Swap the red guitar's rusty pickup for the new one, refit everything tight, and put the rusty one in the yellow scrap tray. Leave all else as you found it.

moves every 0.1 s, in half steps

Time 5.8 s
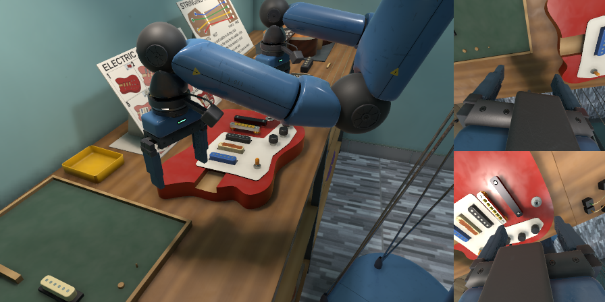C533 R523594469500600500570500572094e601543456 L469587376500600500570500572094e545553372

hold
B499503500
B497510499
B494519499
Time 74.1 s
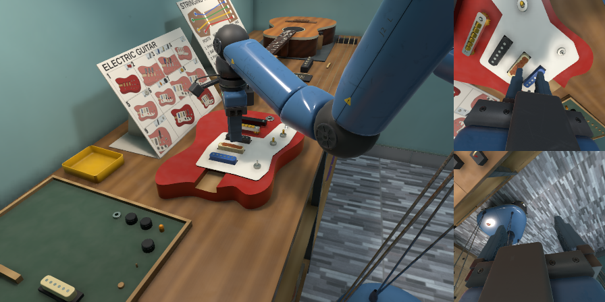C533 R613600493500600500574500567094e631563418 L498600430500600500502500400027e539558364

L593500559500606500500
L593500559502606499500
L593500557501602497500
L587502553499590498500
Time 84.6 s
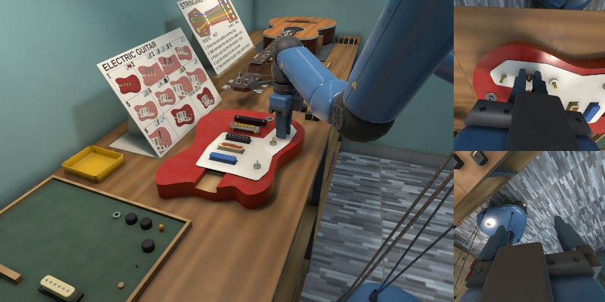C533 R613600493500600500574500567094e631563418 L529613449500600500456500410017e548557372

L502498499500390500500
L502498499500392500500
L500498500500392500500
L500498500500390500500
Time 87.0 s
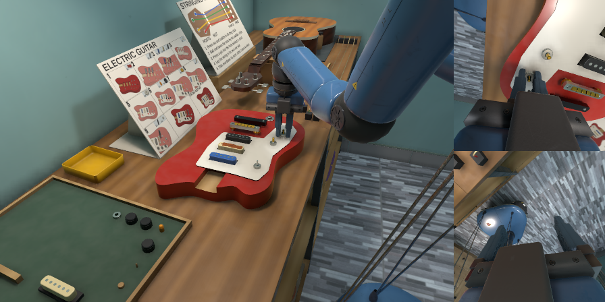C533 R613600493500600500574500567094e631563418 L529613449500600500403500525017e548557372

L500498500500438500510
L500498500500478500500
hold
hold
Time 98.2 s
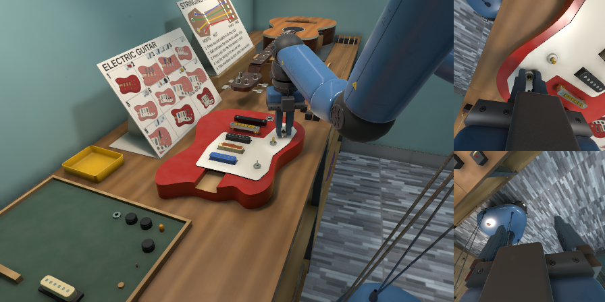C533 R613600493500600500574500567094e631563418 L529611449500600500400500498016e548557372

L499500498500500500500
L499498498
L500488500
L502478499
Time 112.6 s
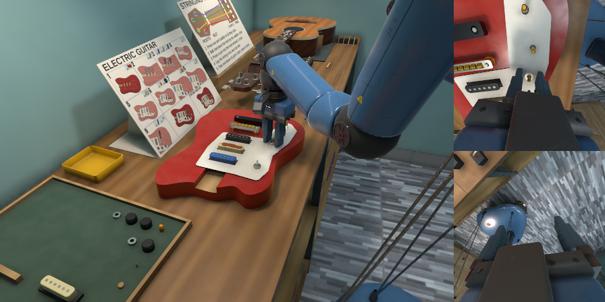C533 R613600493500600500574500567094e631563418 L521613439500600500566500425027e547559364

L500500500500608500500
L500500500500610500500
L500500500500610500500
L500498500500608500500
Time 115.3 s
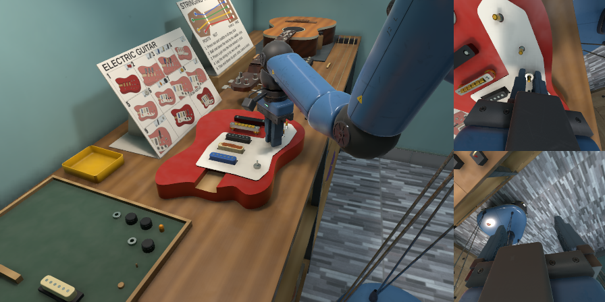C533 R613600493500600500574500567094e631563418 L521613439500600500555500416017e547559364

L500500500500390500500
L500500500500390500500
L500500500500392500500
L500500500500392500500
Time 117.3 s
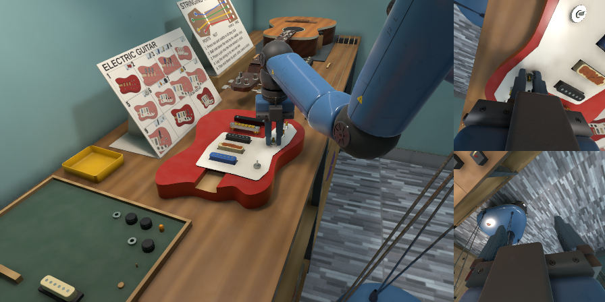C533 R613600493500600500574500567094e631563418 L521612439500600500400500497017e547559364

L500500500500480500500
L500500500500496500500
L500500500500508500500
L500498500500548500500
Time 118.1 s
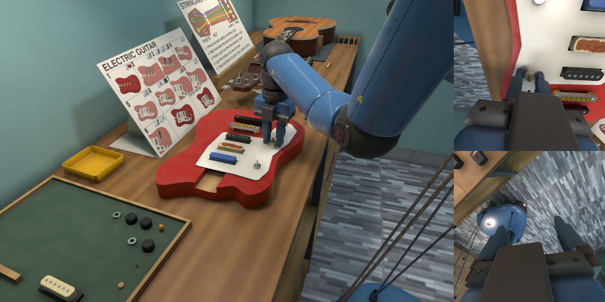C533 R613600493500600500574500567094e631563418 L521613439500600500414500551027e547559364

L500498500502608499500
L500500500502608499500
L500500500500610500500
L502500499500610500500
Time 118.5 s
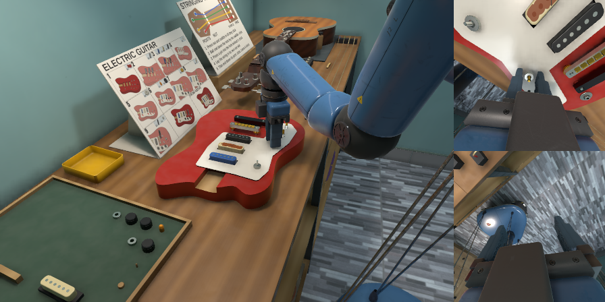C533 R613600493500600500574500567094e631563418 L521612439500600500491500600027e547559364

L500500500500608500500
L500500500501608502500
L500500500501608502500
L500500500500608500500
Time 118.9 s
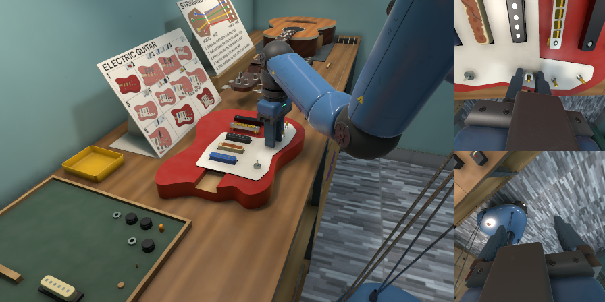C533 R613600493500600500574500567094e631563418 L521612439500600500560500580027e547559364

L500500500500610500500
L499498498500610500500
L501498497500608500500
L500500500500608500500
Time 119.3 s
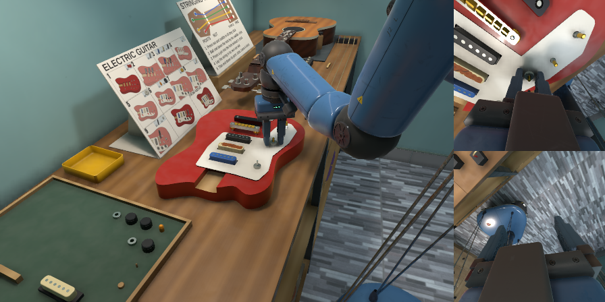C533 R613600493500600500574500567094e631563418 L521612439500600500600500499027e547559364

L500500500500610500500
L500500500501608502500
L500500500501608502500
L500500500500610500500
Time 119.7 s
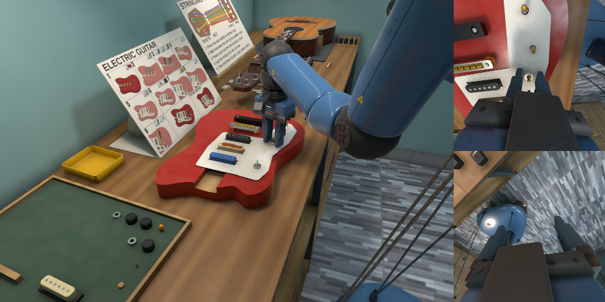C533 R613600493500600500574500567094e631563418 L521613439500600500566500425027e547559364

L500498500500608500500
L500498500500608500500
L500500500500610500500
L500500500501608502500
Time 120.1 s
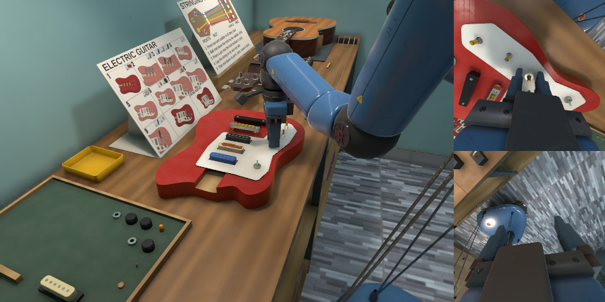C533 R613600493500600500574500567094e631563418 L521612439500600500499500400027e547559364

L500500500501608502500
L502500499500610500500
L500500500500602500500
L500498500500562500500
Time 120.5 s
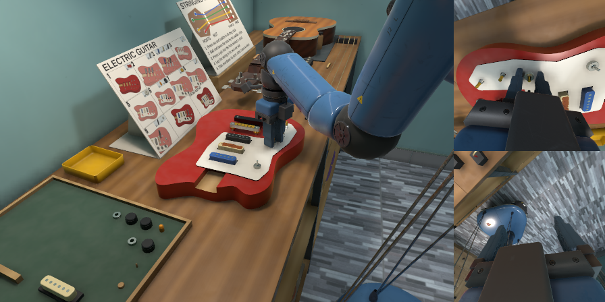C533 R613600493500600500574500567094e631563418 L521613439500600500420500440027e547559364

hold
hold
L500500500500500500473
hold
hold
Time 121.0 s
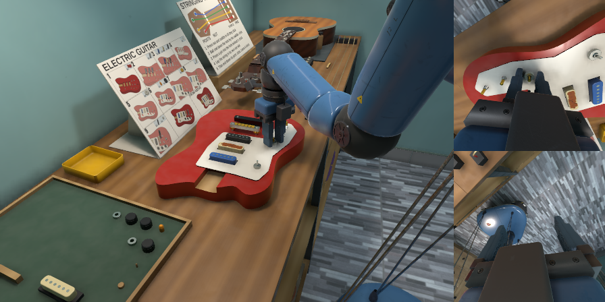C533 R613600493500600500574500567094e631563418 L521612439500600500415500448026e547559364

hold
hold
hold
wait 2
L500500500500454500500
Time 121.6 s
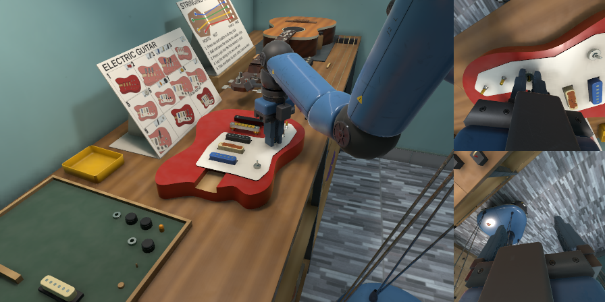C533 R613600493500600500574500567094e631563418 L521612439500600500415500448016e547559364

L500500500500408500500
L500500500500392500500
L500500500500390500500
L500500500500392500500
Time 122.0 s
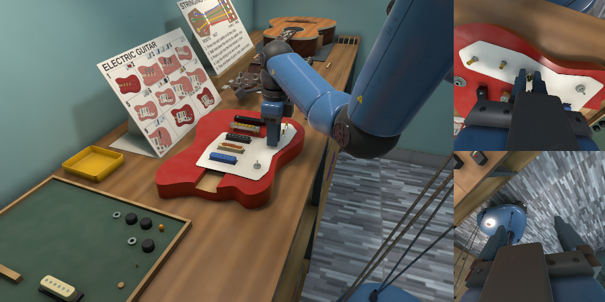C533 R613600493500600500574500567094e631563418 L521612439500600500475500403016e547559364

L500500500500392500500
L500500500500390500500
L500500500500390500500
L500500500500392500500
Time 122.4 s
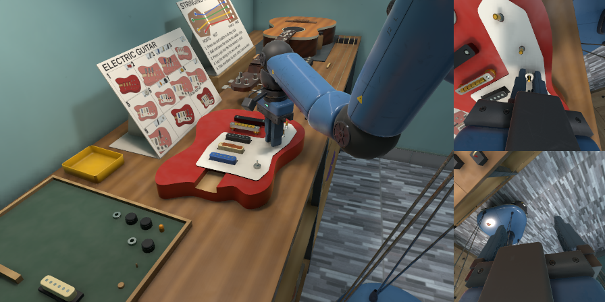C533 R613600493500600500574500567094e631563418 L521612439500600500555500417016e547559364

L500500500500392500500
L500500500500392500500
L500500500500392500500
L500500500500390500500
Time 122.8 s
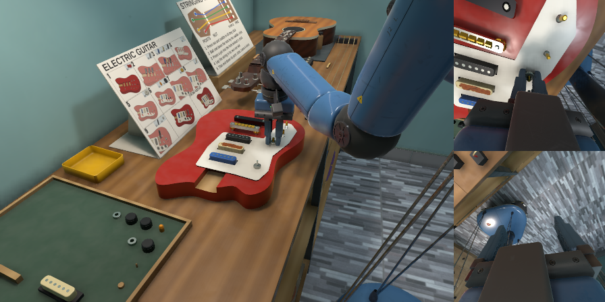C533 R613600493500600500574500567094e631563418 L521612439500600500599500484016e547559364

L500500500500390500500
L500500500500392500500
L500500500500392500500
L502500499500390500500
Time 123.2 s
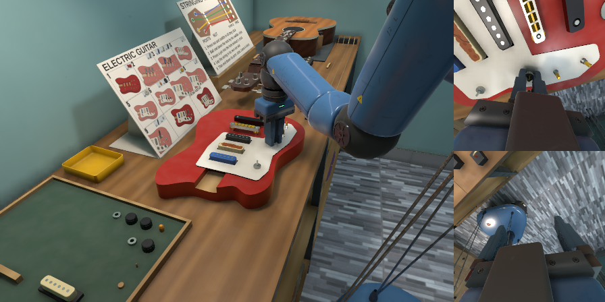C533 R613600493500600500574500567094e631563418 L521612439500600500578500563016e547559364

L502500499500390500500
L500500500500392500500
L500500500502392499500
L500500500502392499500
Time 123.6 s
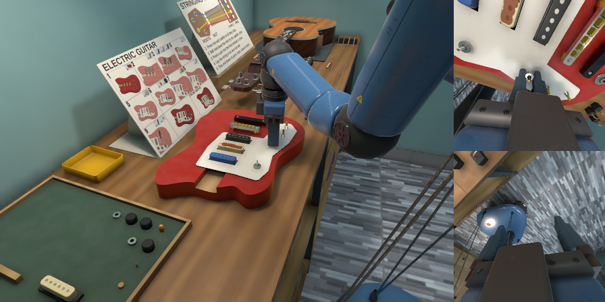C533 R613600493500600500574500567094e631563418 L521612439500600500505500600016e547559364

L500500500500392500500
L500500500500390500500
L502500499500390500500
L500500500500392500500
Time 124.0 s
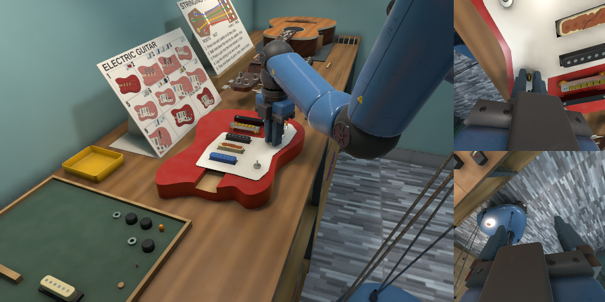C533 R613600493500600500574500567094e631563418 L521612439500600500429500571016e547559364

L500500500500392500500
L500500500500390500500
L500500500500398500515
L500500500500438500511
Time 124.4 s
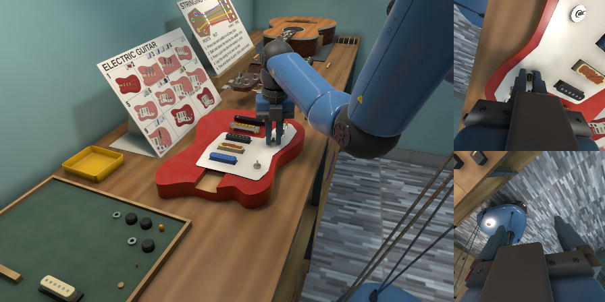C533 R613600493500600500574500567094e631563418 L521612439500600500400500497016e547559364

L500500500500478500500
hold
hold
hold
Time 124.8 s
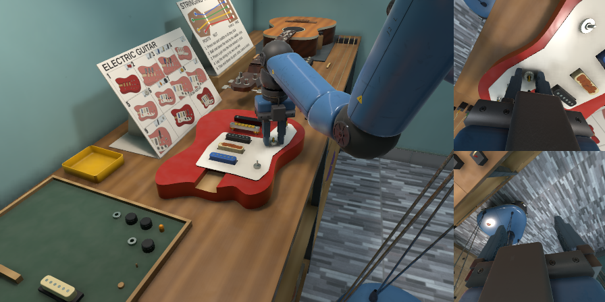C533 R613600493500600500574500567094e631563418 L521612439500600500401500487027e547559364

L500498500500508500500
L500498500500548500500
L500500500500588500500
L502500499500606500500
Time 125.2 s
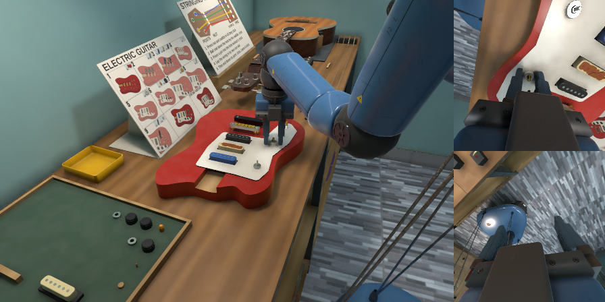C533 R613600493500600500574500567094e631563418 L521612439500600500401500513027e547559364

L502500499500608500500
L500498500500608500500
L500500500500608500500
L500500500500608500500
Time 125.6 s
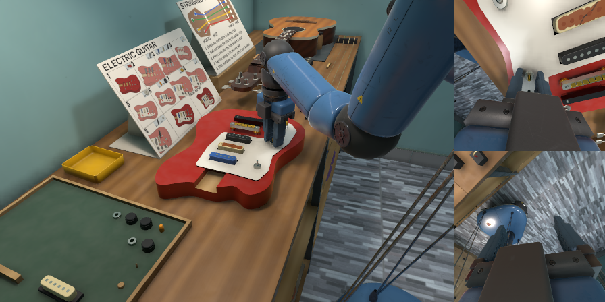C533 R613600493500600500574500567094e631563418 L521612439500600500451500587027e547559364

L499500498500610500500
L500498500500610500500
L500500500500600500500
L500500500500562500500
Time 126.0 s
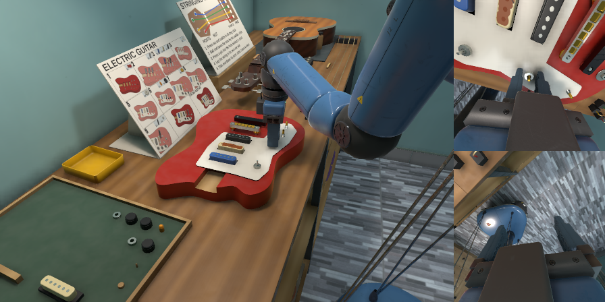C533 R613600493500600500574500567094e631563418 L521612439500600500530500595027e547559364

hold
hold
L500500500500500500473
hold
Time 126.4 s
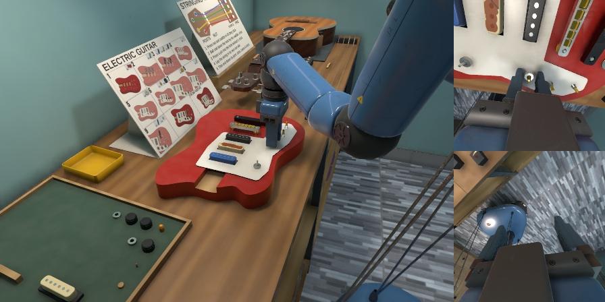C533 R613600493500600500574500567094e631563418 L521612439500600500539500592027e547559364

hold
hold
hold
hold
L500498500500492500500
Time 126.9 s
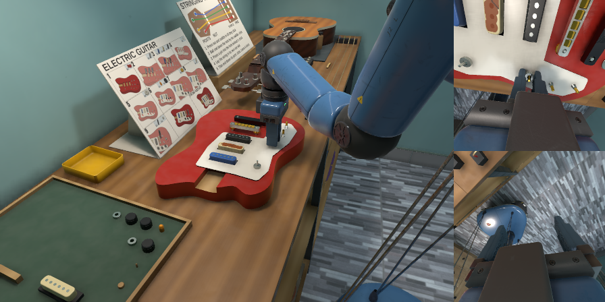C533 R613600493500600500574500567094e631563418 L521612439500600500539500592017e547559364

L500498500500454500500
L500498500500412500500
L500496500500394500500
L500496500500392500500
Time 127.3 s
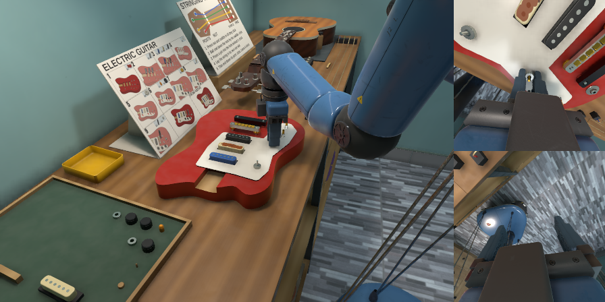C533 R613600493500600500574500567094e631563418 L521612439500600500484500599017e547559364

L500496500500392500500
L500496500500392500500
L500496500500392500500
L500494500502390499500
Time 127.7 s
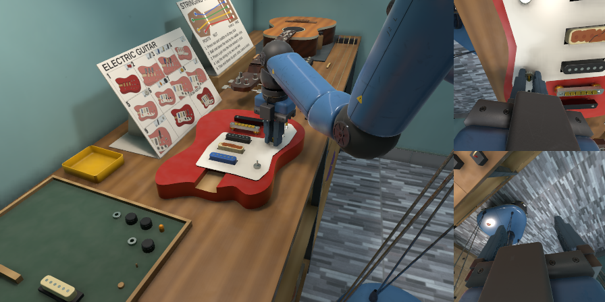C533 R613600493500600500574500567094e631563418 L521612439500600500416500555017e547559364

L500494500502390499500
L500494500500400500500
L501498497500438500500
L502500499500478500500
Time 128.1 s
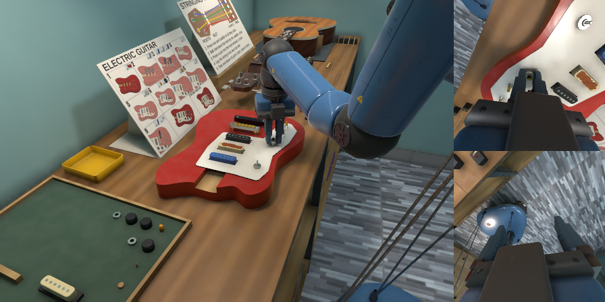C533 R613599493500600500574500567094e631563418 L521611439500600500401500489017e547559364

hold
L500500500
L499498498
L499488498
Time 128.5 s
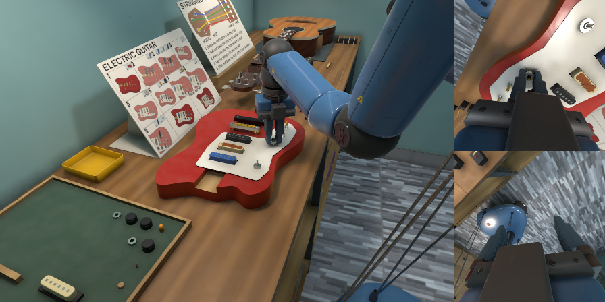C533 R613600493500600500574500567094e631563418 L521611439500600500401500488017e547559364

L502478499
L500470500
L496466495
L472466479500504500500
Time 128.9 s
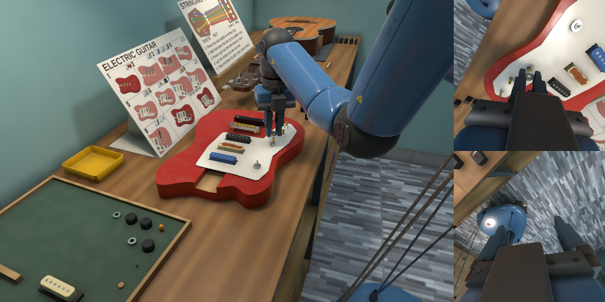C533 R613600493500600500574500567094e631563418 L521605439500600501401500488017e547559364

L446470457500512500500
L423480439497526499500
L408490428498542501500
L402496424500558500500
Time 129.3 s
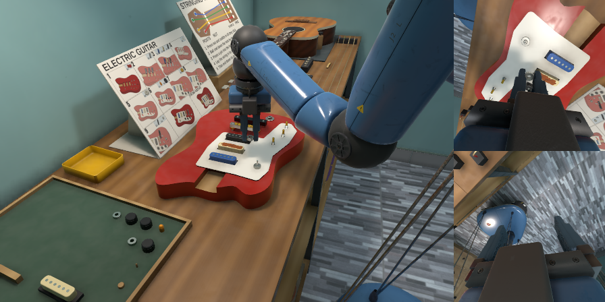C533 R613600493500600500574500567094e631563418 L502600424500600501401500513017e544560359

L402498424500570500500
L402500424499576503500
L402500424499576503500
L402500424499576503500
